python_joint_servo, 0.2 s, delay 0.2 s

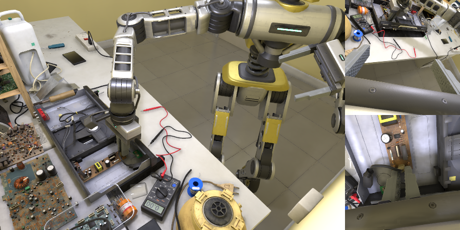R joints 66 72 -76 88 -101 77 -126, 450 -454 68, 10 -5 -99, -62 -79 -2, 10. L joints 39 5 -18 132 -108 98 16, 332 -27 316, 10 -90 -43, -90 -27 35, 110. Torso joints 352. Camera 863 -265 610, -74 -8 -67, -15 99 5
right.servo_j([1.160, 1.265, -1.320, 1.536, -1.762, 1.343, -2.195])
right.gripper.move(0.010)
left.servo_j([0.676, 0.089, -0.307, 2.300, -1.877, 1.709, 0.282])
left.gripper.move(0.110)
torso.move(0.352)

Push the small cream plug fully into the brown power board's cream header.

right.servo_j([1.165, 1.272, -1.316, 1.551, -1.762, 1.353, -2.188])
right.gripper.move(0.000)
left.servo_j([0.679, 0.088, -0.306, 2.300, -1.876, 1.711, 0.285])
